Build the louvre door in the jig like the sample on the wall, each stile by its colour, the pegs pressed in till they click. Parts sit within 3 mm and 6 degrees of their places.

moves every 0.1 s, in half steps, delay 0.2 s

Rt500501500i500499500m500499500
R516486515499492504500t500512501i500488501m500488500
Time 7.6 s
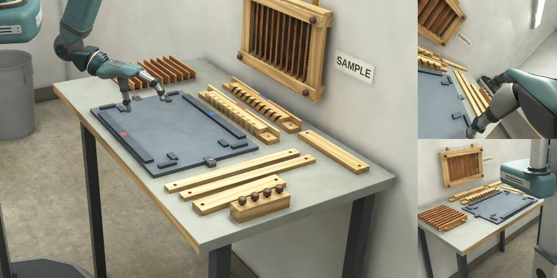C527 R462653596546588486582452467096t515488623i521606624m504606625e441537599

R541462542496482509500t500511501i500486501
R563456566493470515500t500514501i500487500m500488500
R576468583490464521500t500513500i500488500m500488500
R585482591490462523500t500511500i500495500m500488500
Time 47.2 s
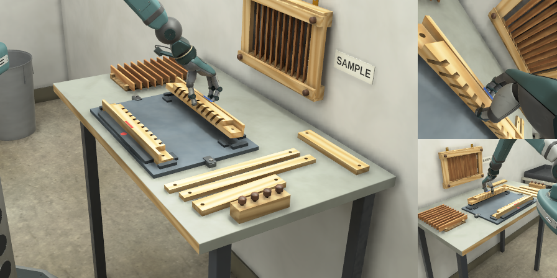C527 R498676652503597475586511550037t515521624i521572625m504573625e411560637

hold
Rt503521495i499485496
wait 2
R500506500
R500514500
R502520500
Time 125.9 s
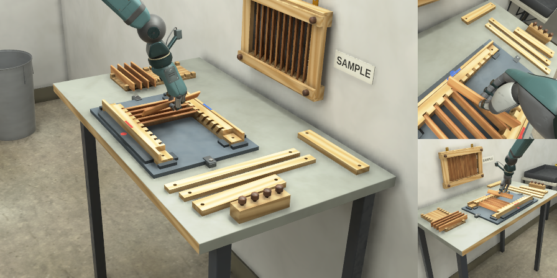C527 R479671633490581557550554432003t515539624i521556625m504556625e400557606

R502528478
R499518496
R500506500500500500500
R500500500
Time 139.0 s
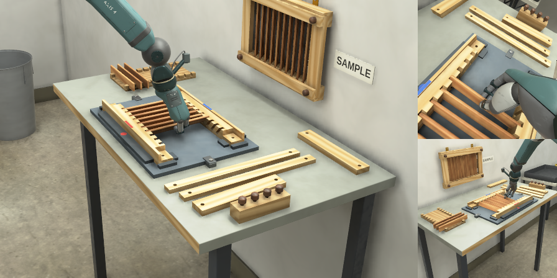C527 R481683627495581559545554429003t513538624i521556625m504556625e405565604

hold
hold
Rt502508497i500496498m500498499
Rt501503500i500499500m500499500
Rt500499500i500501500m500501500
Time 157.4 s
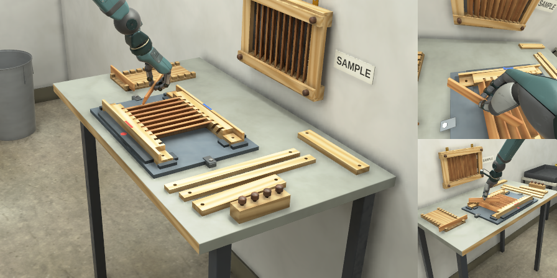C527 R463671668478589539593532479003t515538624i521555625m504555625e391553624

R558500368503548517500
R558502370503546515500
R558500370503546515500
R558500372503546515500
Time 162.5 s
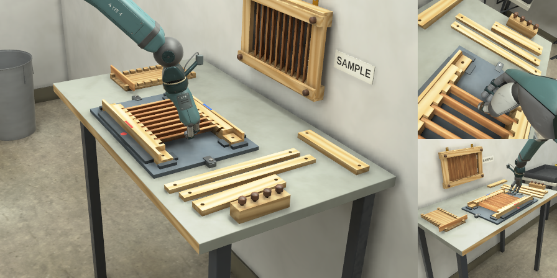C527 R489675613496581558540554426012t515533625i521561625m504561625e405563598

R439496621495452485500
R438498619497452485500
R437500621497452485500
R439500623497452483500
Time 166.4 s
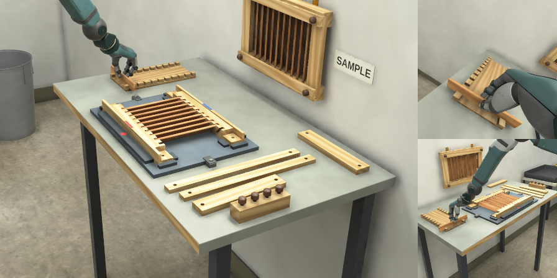C527 R429684726486596524586500551005t515537625i521557626m504557626e378567652

Rt501513495i500494497m500498498
Rt501512496i500493497m500497498
hold
Rt501510497
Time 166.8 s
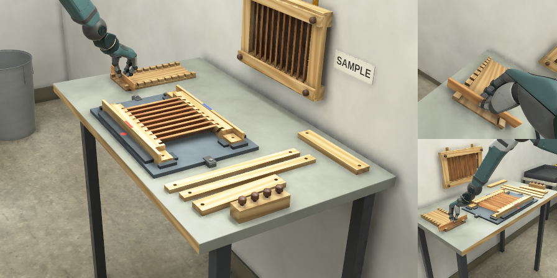C527 R429684726486596524586500551003t515539624i521556625m504556625e378567652

hold
hold
R502460500
R505424495502502500500
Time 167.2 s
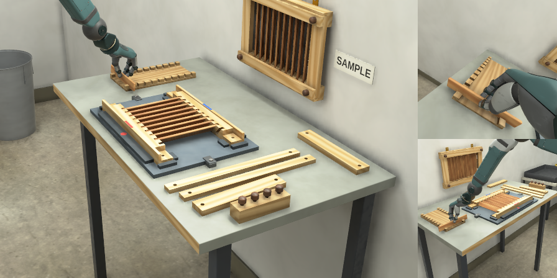C527 R429684726486596524586500551003t515539624i522556625m504556625e378567652

R521422461501512506500
R539450422500524512500
R555476396499534516500
R561492387499538518500
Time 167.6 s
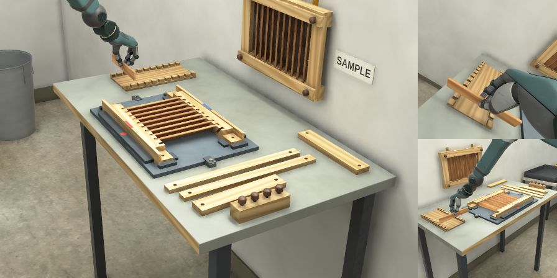C527 R431672721485596525589502546003t515539624i522556625m504556625e376559648

R564500382499540518500
R565502380499540518500
R565502378499540518500
R565500380499542516500
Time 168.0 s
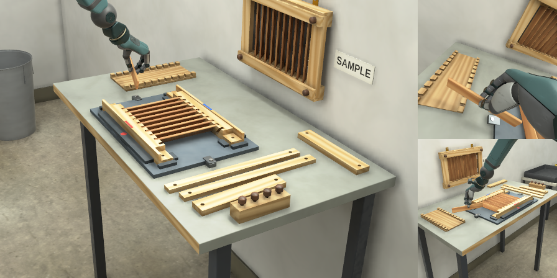C527 R445670696480593530597515518003t515539624i522556625m504556625e383552635

R565500380501542516500
R565500378501542516500
R565500378501542516500
R563500377501542514500
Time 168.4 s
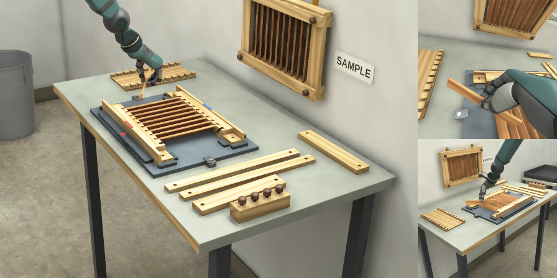C527 R456670675479591536596525492003t515539624i522556625m504556625e387550627

R563500377501542514500
R563502377503544515500
R563502377503544515500
R561500379503542515500
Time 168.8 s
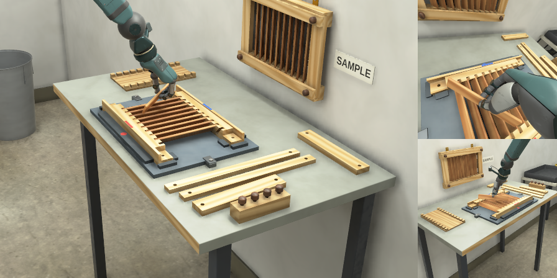C527 R468670652481588543586536465003t515539624i522556625m504556625e393551616

R561500379503540515500
R561500379504540513500
R561502379504542513500
R558500382504540513500
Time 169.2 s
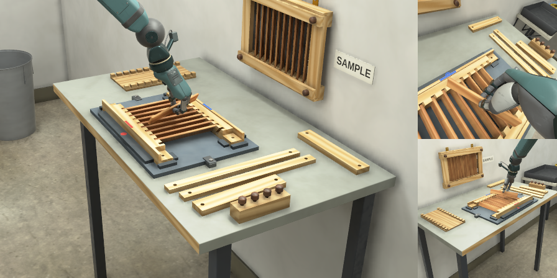C527 R481670628486585550568545442003t515539624i522556625m504556625e399555605

R549504397504534511500
R540510416503528509500
R523520451501516504500
R509524481
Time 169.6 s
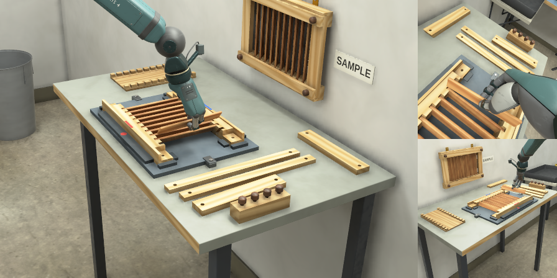C527 R492671606493583555546552428003t515539624i522556625m504556625e405563595

R500516500500502500500
Rt502510497i499493498m500496498
R500500500
hold
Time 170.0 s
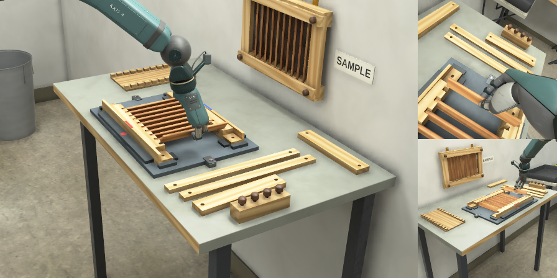C527 R495674602495583556541553426003t515539624i522556625m504556625e407569592

hold
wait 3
R497502506499496496500
R494504509499494494500
R494508511
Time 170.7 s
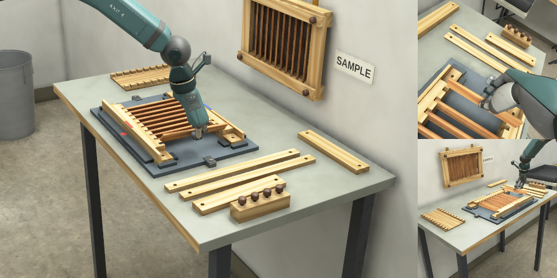C527 R495674602495583556541553426003t516538624i521556626m504556625e407569592

R494512511500500498500
R492516509
R494514509
R499508508
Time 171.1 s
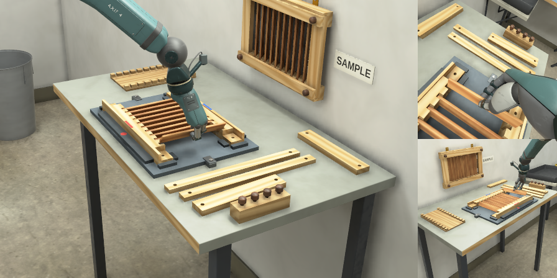C527 R494676604496583556545551427003t516538624i521556626m504556625e407568593

R504504509500502498500
R509502508
R507504507
R500510510500500500500
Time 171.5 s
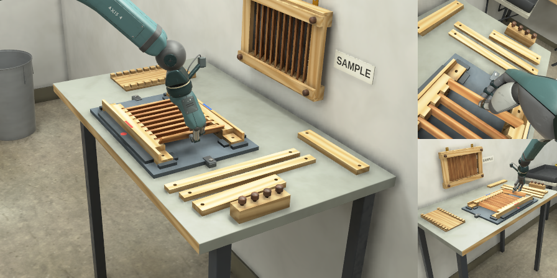C527 R493678606497583556545552427003t516538624i521556626m504556625e407569594

R494518513
R489524516
R489524516
R494516511500500500500
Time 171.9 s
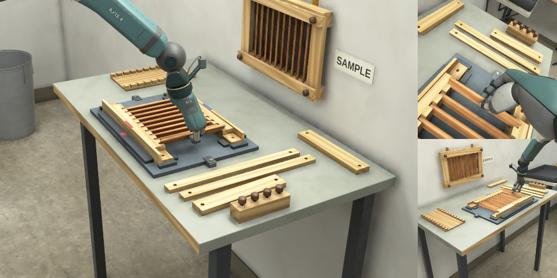C527 R493680607497582556544552427002t515538624i521556626m504556625e408570594

hold
hold
hold
Rt501508498i499495498m500497499
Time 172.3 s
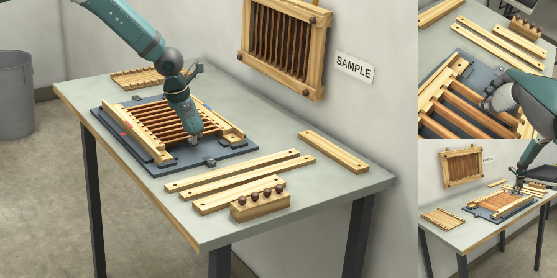C527 R492683609497582557544552427003t515539624i521556626m504556625e408571595

Rt501503499i500498499m500499499
Rt500499500i500501500m500501500
Rt500497500i500503500m500503500
Rt500496500i500504500m500504500
hold
Rt500497500m500501500
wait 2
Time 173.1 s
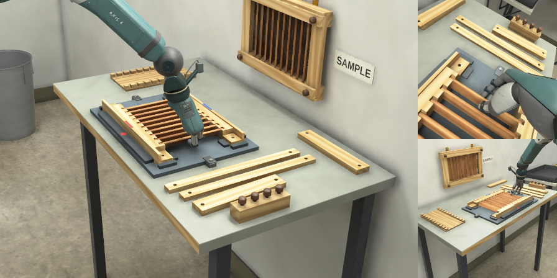C527 R492683609497582557544552427011t515534625i521561626m504560625e408571595

Ri500499500
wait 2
R506486491500502500500
R510466479500504500500
R513444476500504500500
R509438481500504500500
R508454491
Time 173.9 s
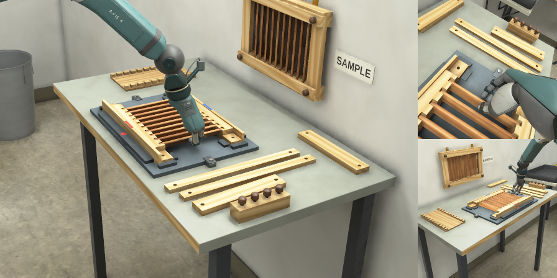C527 R493680607498582557544552426012t515533625i521560626m504560625e407569594

R503482496
hold
hold
hold
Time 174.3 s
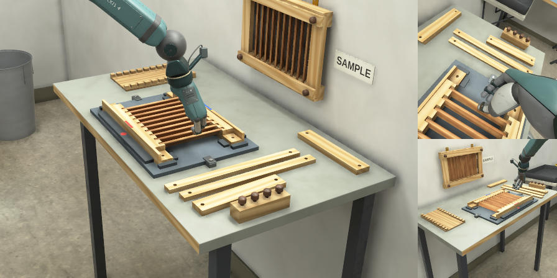C527 R494671605499582557542552426012t515533625i521560626m504560625e406565593

Rt500495501i499507501m500497498
Rt500482503i498522503m501487486
Rt500467501i496536500m502483467
Rt500462497i495536496m502489459
Rt501472496i496524495m501498467
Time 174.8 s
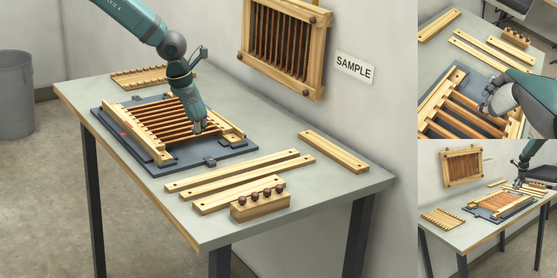C527 R494671605499582557542552426020t515527626i521569628m504555620e406565593

Rm500501482
Rm500500493
hold
R503500494t500503501i500492502
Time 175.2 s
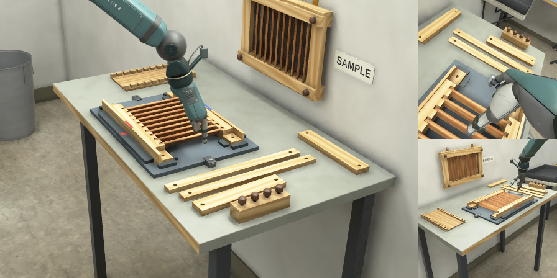C527 R494671605499582557542552426070t515489624i516605624m506544576e406565593

R520502457496496489500t500511501i500482502
R540504412492492474500
R554506384488490467500t500512500i500489500
R557506378486490467500t499511500i499491500
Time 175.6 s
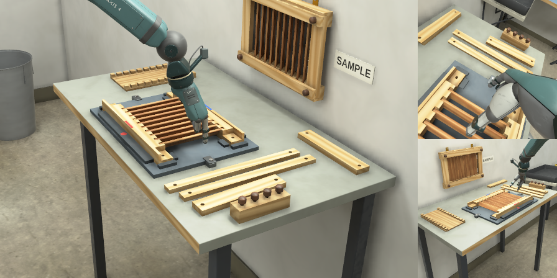C527 R496672602500583556544550426063t516492624i515597626m506543574e406565592

R559508379482490466500t499512500i499496500
R557508376479490468500t500505500i500496500
R557508376477490469500t500504500
R554508380475490469500t501500500
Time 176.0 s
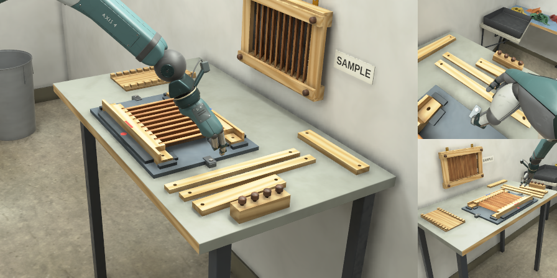C527 R509673575517586547561528426039t515509625i515583626m506543574e408572579

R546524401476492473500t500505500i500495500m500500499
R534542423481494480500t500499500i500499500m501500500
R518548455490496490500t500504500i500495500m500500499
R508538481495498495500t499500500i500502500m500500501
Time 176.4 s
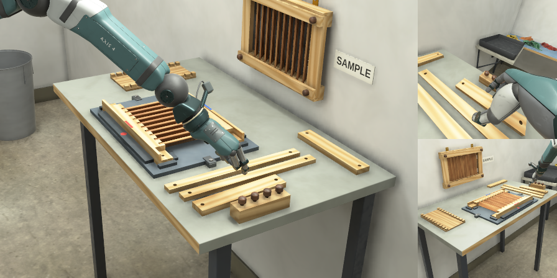C527 R519676555529589536568507427036t515511625i515581626m506543574e409581572

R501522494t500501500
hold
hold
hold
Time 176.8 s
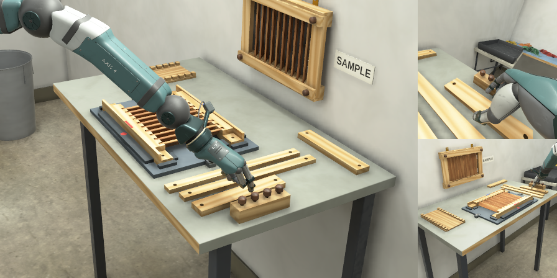C527 R522683549533589532570500428034t515513625i515580626m506543574e410590570

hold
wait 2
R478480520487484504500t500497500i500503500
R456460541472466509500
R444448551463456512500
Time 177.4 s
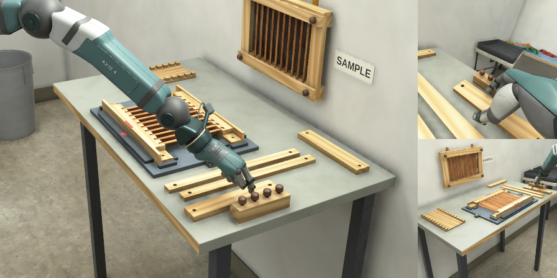C527 R522684549533589532569500428034t515513625i515581626m506543575e410591569

R442452550463454512500
R444454551463454512500
R448456550468458510500
R458464541474466508500
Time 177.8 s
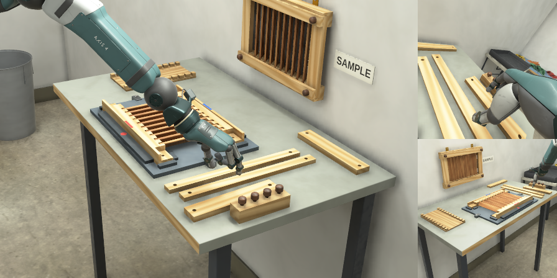C527 R511676557521596518586491450038t515510625i515584626m506543575e407573573

R470474529481474507500
R485486516
hold
R499500504
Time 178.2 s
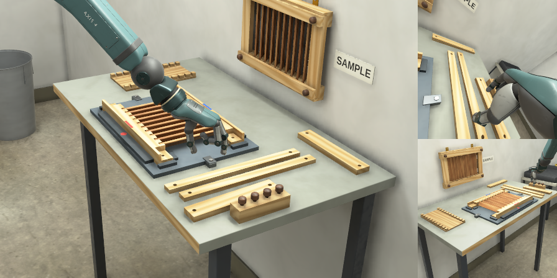C527 R502668564513599502596488476038t515510625i515584626m506543575e402560578

hold
hold
B506500500
B517500499
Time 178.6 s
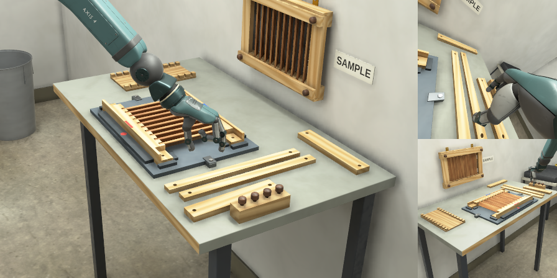C527 R502668565512599503597489477038t515510625i515584626m506543575e402560578

B531500499
B543500498
B553500498
B560500498
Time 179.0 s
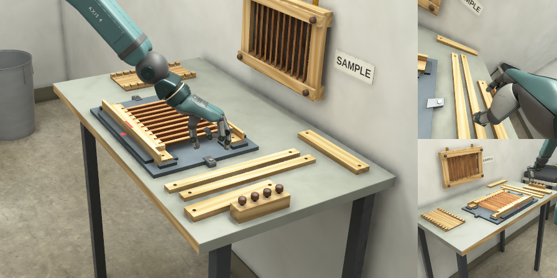C527 R506667567512599503597489476038t515510625i515584626m506543575e407560581

B566500498
B569500497
B569500497
B566500497
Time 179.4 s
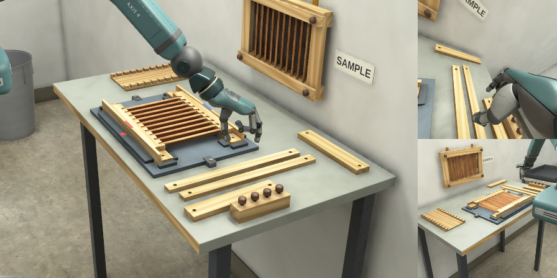C527 R530668581512599503596489476038t515510625i515584626m506543575e434560596

B561500497
B554500497
B544500498
B533500499
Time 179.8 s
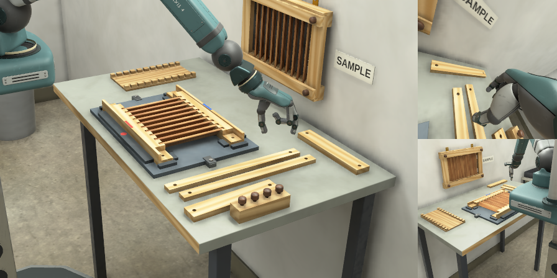C527 R550668591512599502596489475038t515510625i515584626m506543575e451560606

B520500499
hold
hold
hold
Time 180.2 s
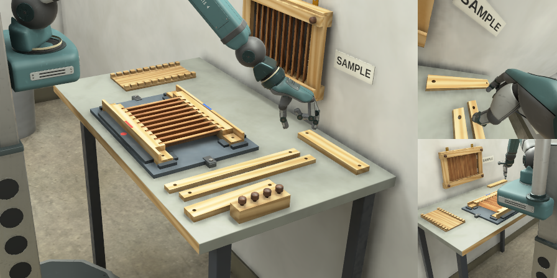C527 R563668598512599502596489475038t515510625i515584626m506543575e464560613

hold
hold
hold
hold
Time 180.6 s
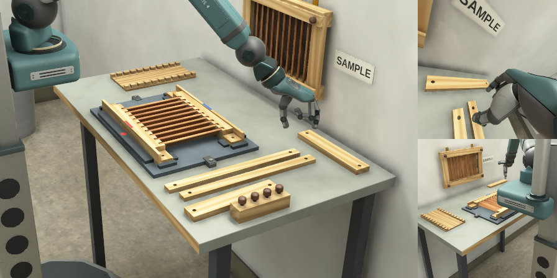C527 R563668598512599502596489475038t515510625i515584626m506543575e463560613

R526510511487482504500
R555522524472464507500
R570530531466454508500
R568528531466454506500
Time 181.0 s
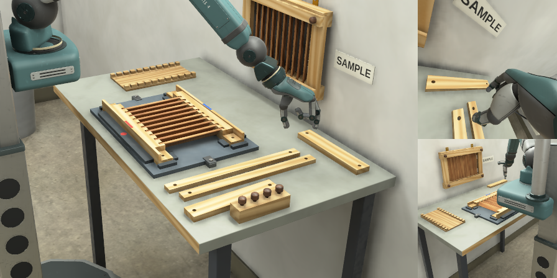C527 R566669599510599498598489483038t515510625i515584626m506543575e466565614

R566526530466456506500
R566530528467456504500
R556538526473462503500
R539544519479472502500
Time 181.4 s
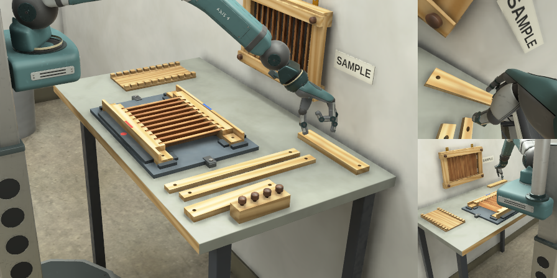C527 R580675604509597477598495517038t515510625i515584626m506543575e473582618

R522536512489484502500
R509526506496494499500
R502514500
hold
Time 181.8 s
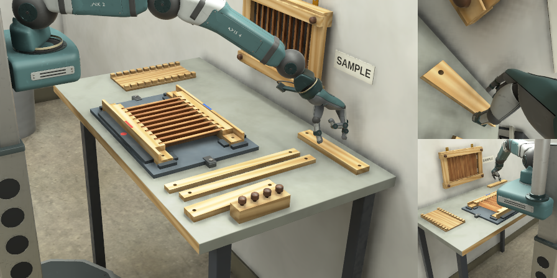C527 R587682607511594467594500534038t515510625i515584626m506543575e475594619

R500500500
hold
hold
hold
hold
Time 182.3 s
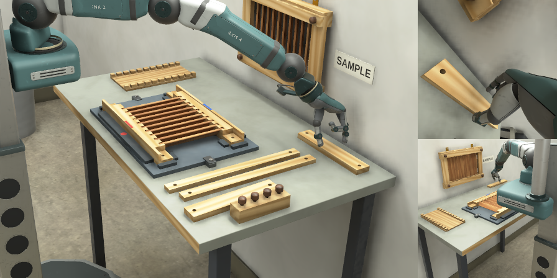C527 R587684607512593466594500534038t515510625i515584626m506543575e475596619

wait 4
R500500498
hold
hold
hold
R498510500
R496522497
R498530498
R500528498
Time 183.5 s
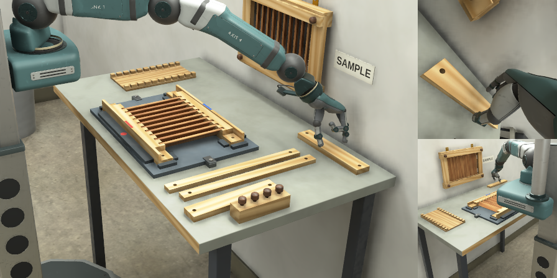C527 R587684607512593466594500534038t515510625i515584626m506543575e475597619

R500520500
R500506500
hold
Rt500505500i500496500
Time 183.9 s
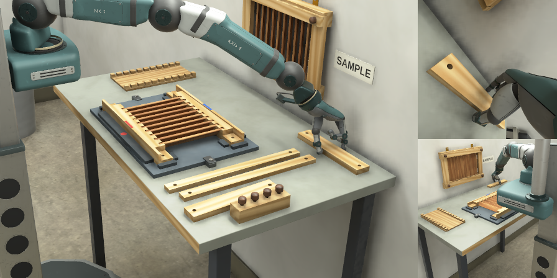C527 R587689606512593466594500534038t515510625i515584626m506543575e475601619

hold
Ri500496500
Rt500504500i500495500
Ri500495500
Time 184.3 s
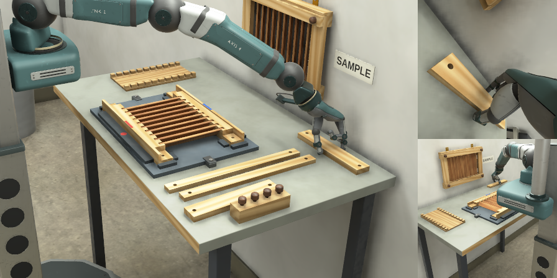C527 R587690607512593466594500534034t515513625i515581626m506543575e475601619

Rt500504500i500494500
Rt500504500i500494500
Rt500501500i500498500
Rt501505499i501495499m500500499
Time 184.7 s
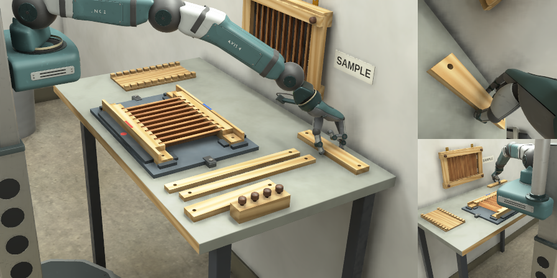C527 R587690607512593466594500534028t515517625i515576626m506543575e475601619

Rt501509498i501491498m500500497
Rt501511498i501489498
Rm500500497
Rt500511498i501489498m500500497
Rm500500497
Rm500500497
R498492500
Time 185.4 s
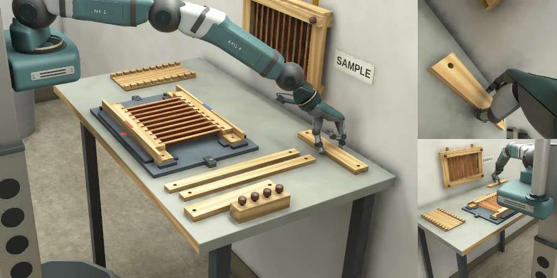C527 R587690607512593466594500534026t515518624i515574625m506544570e475601619

R488458498498500500500m500500497
R473426493
R438424485496500499500m500500497
R401448476494500499500
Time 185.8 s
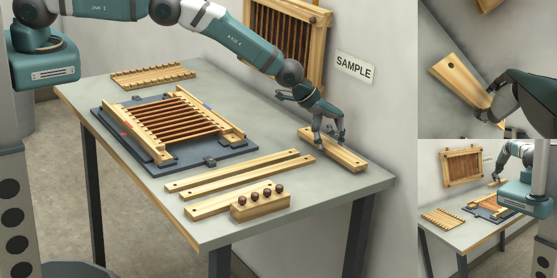C527 R586685606513593466594500534026t515518624i515574625m506544567e475597619

R381464470494500499500m500501498
R376468467494502499500
R376468467494502501500
R380470468494502501500
